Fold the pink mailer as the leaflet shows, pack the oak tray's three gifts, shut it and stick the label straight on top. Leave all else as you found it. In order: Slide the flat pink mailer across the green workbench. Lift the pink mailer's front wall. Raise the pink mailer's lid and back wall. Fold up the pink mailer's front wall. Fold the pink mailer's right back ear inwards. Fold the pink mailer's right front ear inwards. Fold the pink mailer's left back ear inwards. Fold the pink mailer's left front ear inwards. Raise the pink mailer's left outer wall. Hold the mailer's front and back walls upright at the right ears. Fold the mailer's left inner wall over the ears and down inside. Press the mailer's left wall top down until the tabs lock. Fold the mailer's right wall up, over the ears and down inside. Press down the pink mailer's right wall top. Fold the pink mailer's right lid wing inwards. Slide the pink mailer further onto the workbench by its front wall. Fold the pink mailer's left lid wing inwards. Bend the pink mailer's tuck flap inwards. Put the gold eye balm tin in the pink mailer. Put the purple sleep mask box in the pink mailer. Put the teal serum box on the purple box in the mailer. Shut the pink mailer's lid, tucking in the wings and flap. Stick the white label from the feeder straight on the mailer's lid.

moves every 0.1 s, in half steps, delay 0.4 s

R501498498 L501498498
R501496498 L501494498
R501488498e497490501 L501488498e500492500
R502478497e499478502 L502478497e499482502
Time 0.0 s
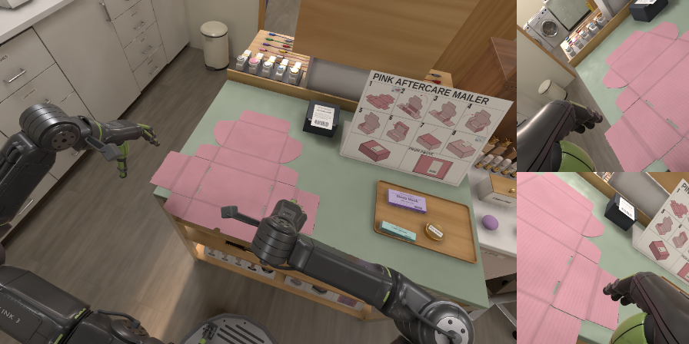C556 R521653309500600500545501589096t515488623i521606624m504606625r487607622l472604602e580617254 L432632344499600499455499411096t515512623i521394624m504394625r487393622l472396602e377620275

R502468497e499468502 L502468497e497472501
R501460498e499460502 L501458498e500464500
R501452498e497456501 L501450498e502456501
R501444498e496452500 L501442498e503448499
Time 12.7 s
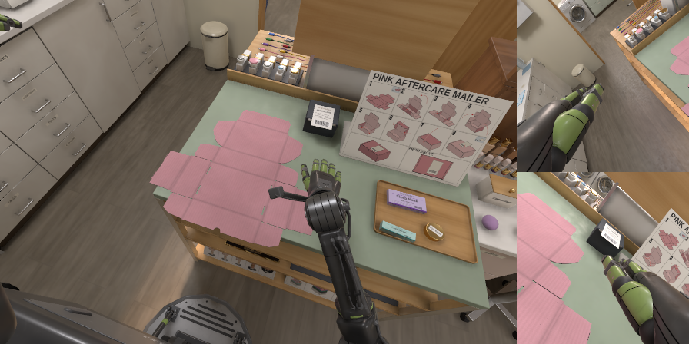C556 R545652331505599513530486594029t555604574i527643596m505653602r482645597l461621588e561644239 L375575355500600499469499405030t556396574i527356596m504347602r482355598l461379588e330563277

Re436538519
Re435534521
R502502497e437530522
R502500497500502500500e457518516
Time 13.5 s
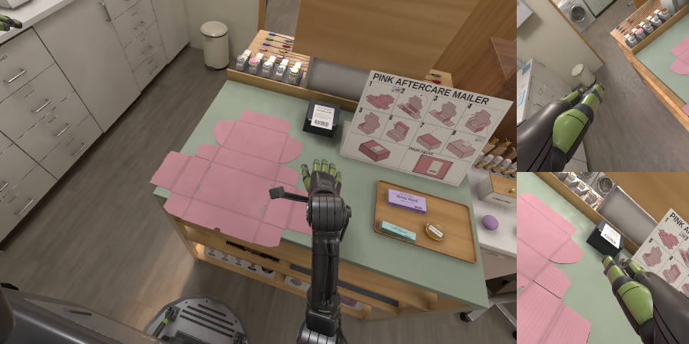C556 R544652331504599513530486594029t555604574i527643596m505653602r482645597l461620589e539658246 L375575355500600499469499405030t556396574i527356596m504347602r482355598l461379588e330563277

R501498498 L497506501500498500500
L488520504498496499500
L480538509497494501500i500501500l499496495
L477554514497492501500
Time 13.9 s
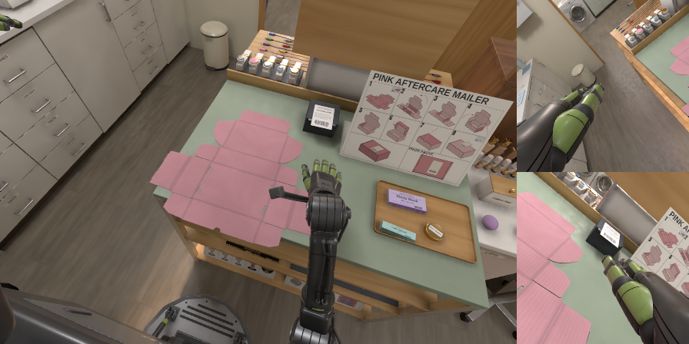C556 R545652331504599513531486594029t555604574i527643596m505653602r482645597l461620588e539658246 L375575355500600499469499405030t556396574i527356596m504347602r482355598l460379588e330563277

L476570516496490500500i500501500
L477584518494488501500
L483598520493490503500
L492610521493490503500
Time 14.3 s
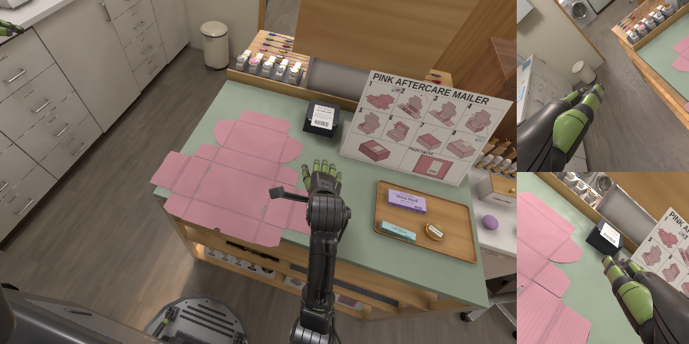C556 R545652331504599513531486594029t555604574i527643596m505653602r482645597l461621588e539658246 L372581357500600498472498404030t556396574i527357597m504347602r482355598l461381590e329570279

L504618519496492502500e503600521
L522622518496494502500e513610525
L541622517498496503500e524608529
L560616517500500504500e535606531
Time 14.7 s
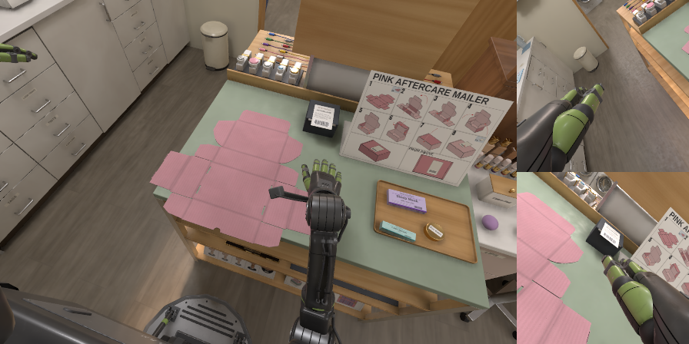C556 R545652331504599513531486594029t555604574i527643596m505653602r482645597l461621588e539658246 L367601361500600493480493402030t556396574i527357597m504347602r482355598l461380588e327586282

L578610511501502503500e545608530
L593594509505504503500e554600531
L607580506509508501500e562594529
L618564501510508499500e570586528
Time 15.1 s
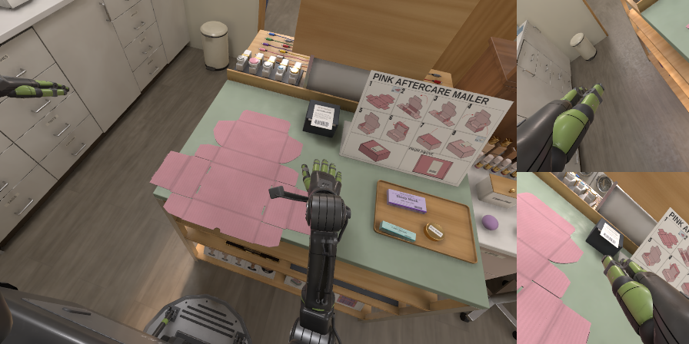C556 R545652331504599513531486594029t555604574i527643596m505653602r482645597l461621588e539658246 L372627366498600491484490402030t556396574i527357597m504347602r482355598l461380588e332609288

L621548496511508497500e574576525
L620530493514510497500e573564523
L617518491515510495500e570556520
L606506489515508495500e566546518
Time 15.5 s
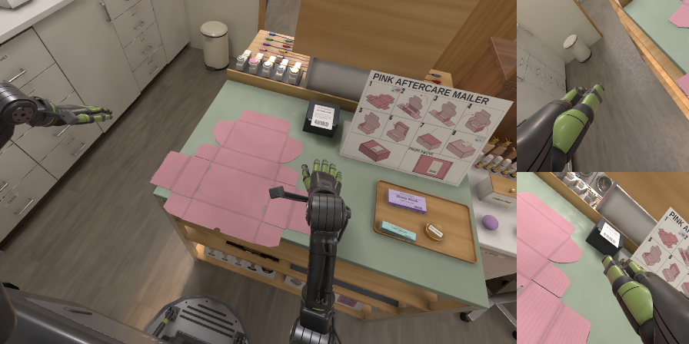C556 R545652331504599513531486594029t555604574i527643596m505653602r482645597l460621588e539658246 L393647368497600494480494402030t556396574i527357597m504347602r482355598l460379588e345629295

L594498486513508494500e560538514
L580490486513506494500e553528510
L562490487510504495500e541520507
L544492490508504495500e528514504
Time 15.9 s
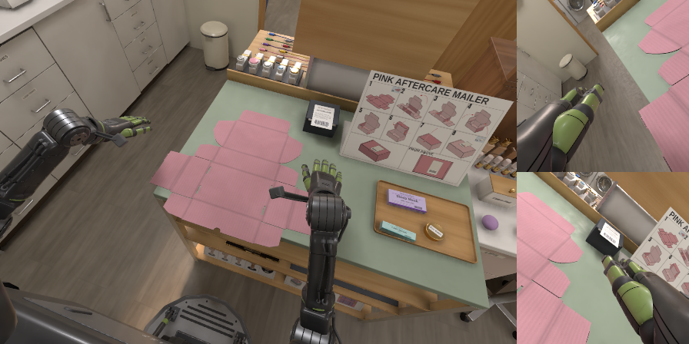C556 R545652331504599513531486594029t555604574i527643596m505653602r482645597l460621588e539658246 L418654367499600504474503404030t556396574i527357597m504347602r482355598l460379588e360641299

L523494493
Rl500499500 L509496496
hold
hold
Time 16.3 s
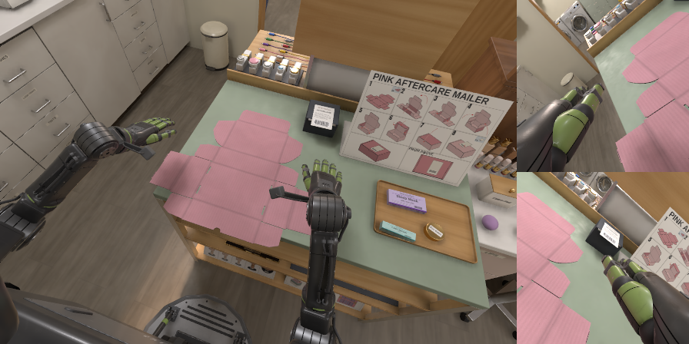C556 R545652331504599513531486594029t555604574i527643596m505653602r482645597l460621588e539658246 L434653365503599512470512405030t556396574i527357597m505347602r482355598l460379588e369646301

Rl499504495
hold
hold
L498496496
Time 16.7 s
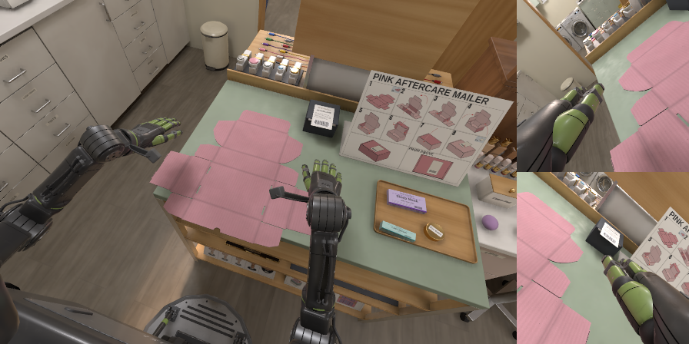C556 R545652331504599513531486594029t555604574i527643596m505653602r482645597l461618591e539658246 L436652365504599513470514406030t556396574i527357597m504347602r482355598l460379588e370646301

hold
hold
hold
Ll500501500e512510496
Le533528485
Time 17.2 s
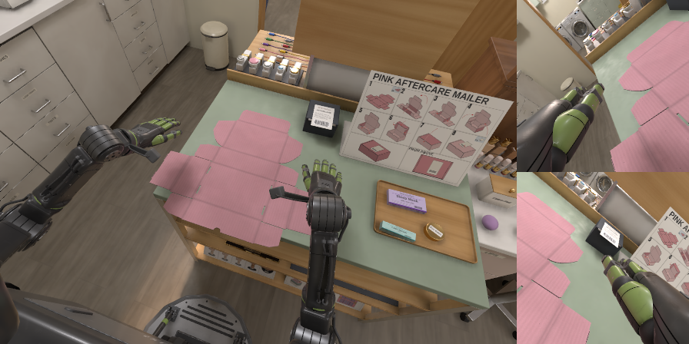C556 R545652331504599513531486594029t555604574i527643596m505653602r482645597l461620589e539658246 L436652365504599513470514406030t556396574i527357597m504347602r482355598l460379588e370646301

Le551540480
Ll499496495e559540478
Le562536477
Le564532477
L499498497e547522485
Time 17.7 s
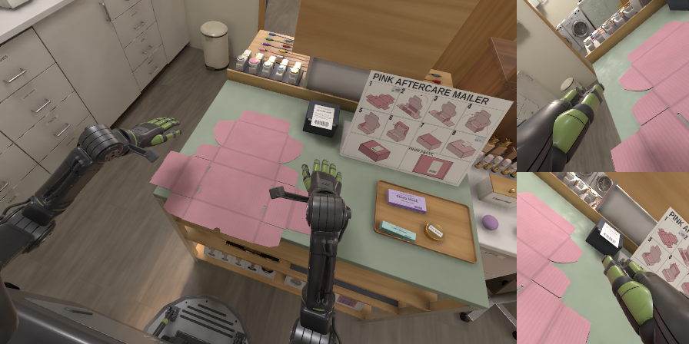C556 R545652331504599513531486594029t555604574i527643596m505653602r482645597l460620588e539658246 L436652365504599513470514406030t556396574i527357597m504347602r482355598l461382591e376651299

Le520508494
hold
hold
hold
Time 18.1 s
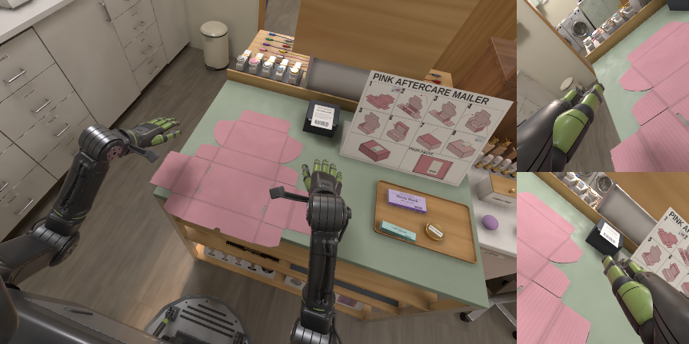C556 R545652331504599513531486594029t555604574i527643596m505653602r482645597l460621588e539658246 L436652365505599513470514406030t556396574i527357597m504347602r482355598l460380589e388658294

R504540498492488502500 L492538502493512503500
R507580497483476504500 L487578506487524506500
R508594498483476504500 L485596509484528507500
R507588500486480503500 L487590509487524506500
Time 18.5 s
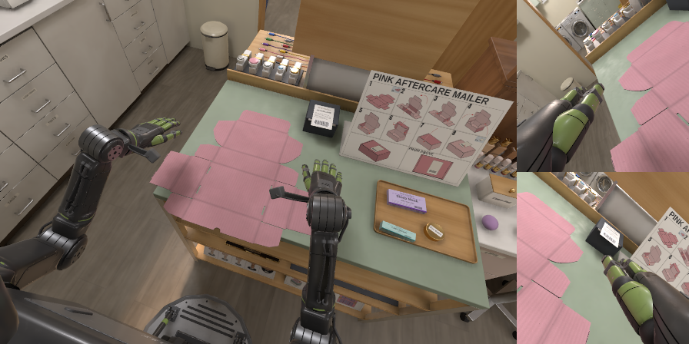C556 R545652331504599513531486594029t555604574i527643596m505653602r482645597l460621588e539658246 L436652365504599513469514406030t556396574i527357597m504347602r482355598l460380588e389658294

R506580499492486502500 L491580504492514505500
R502570497494492501500 L496566500496508502500
R500554496 L498552499
R499542497 L498540499
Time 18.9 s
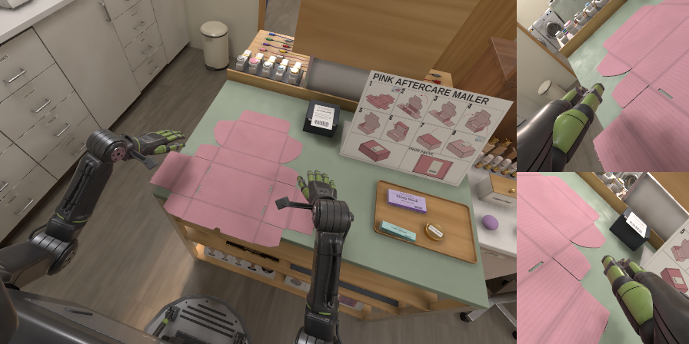C556 R546670331500600502515498599029t555604574i527643596m505653602r482645597l460621588e540659240 L433670366501600502453502412030t556396574i527357596m505347602r482355598l460380588e383658290

R500532500 L499534497
R500526500 L501528498
R498514499 L501514498
R499506497 L499508497
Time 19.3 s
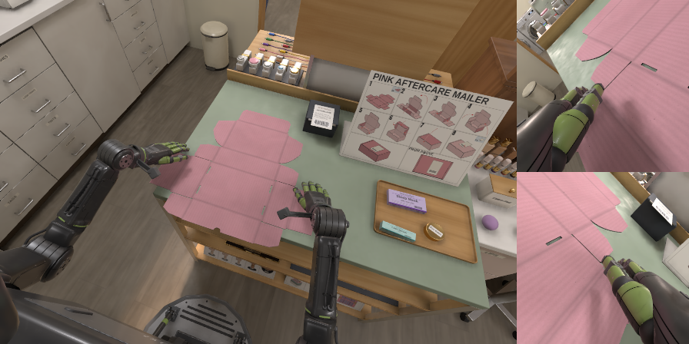C556 R547683330499600499512501599029t555604574i527643596m505653602r482645597l460621588e539661236 L433683366500600500449500414030t556396574i527357596m505347602r482355598l460379588e381660287

hold
hold
R497500489m500498503 L497500486m500504504
R493496477 L494494472m500504505
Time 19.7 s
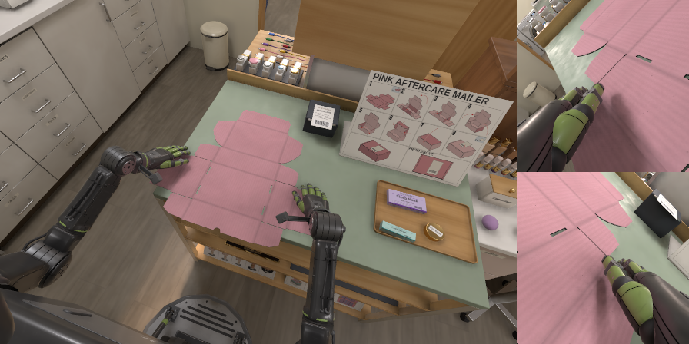C556 R546686330500600501512499599030t555604574i527643596m504655599r482645597l460621588e538661235 L433686366500600502450502414031t556396574i527357596m504344599r482355598l460379588e381661285

R488496462497498501500m500496505l500499500 L490492460i500499500m500505506
R484496450 L484494450m500505506
R482498442i500499502m500496505 L481496441i500500501m500505505
R482498439i500500501m500496505r500500501l499504495 L480498438i500501501m500505505e480508452
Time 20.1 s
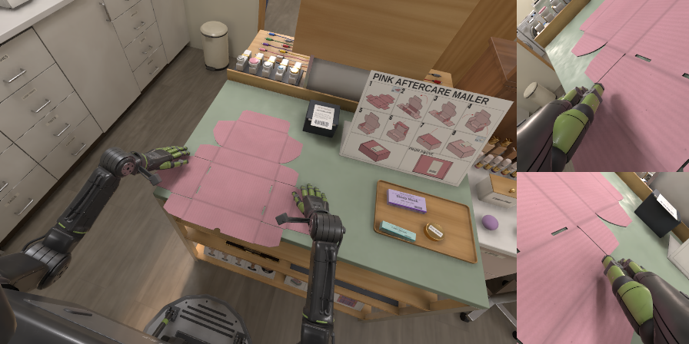C556 R546686328500600501512500599031t555604574i527643596m504656599r482645597l460621588e538662233 L432686364500600502450502414031t556396574i527357596m504344599r482355598l460379588e380661283

R483498444 L483500444
R486500455m500497503 L486500455
R490502468m500498502e489504472 L490500468
R493500477 L493500477m501503504
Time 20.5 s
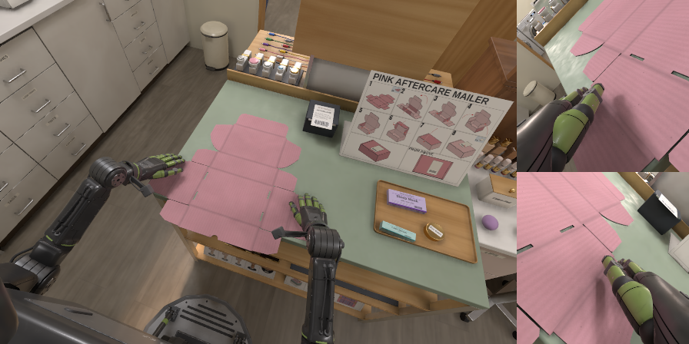C556 R543686317500600501511499599030t555604574i527643597m504654601r482645597l461619590e537663222 L429685353500600502450501414030t556396574i527356597m504347602r482355597l460379588e375663274

R496500488m500496504 L496500488
Lm501503504
Rm501496504 Ll500501500
Lm501503503
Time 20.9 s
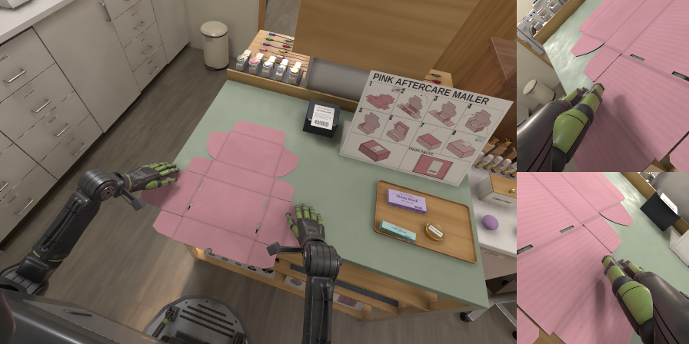C556 R540686310500600501511500599030t555604574i527643597m504654601r482645598l460620588e535664215 L427685346500600501449501414029t556396574i527357597m504347602r482355597l460379588e372663268

R501496498m501496505 L499496497
R499472497 L499472497l499496495
R501450491502496501500 L502446501497504501500
R510470450513476501500m500500499 L512444510495524504500m500500499
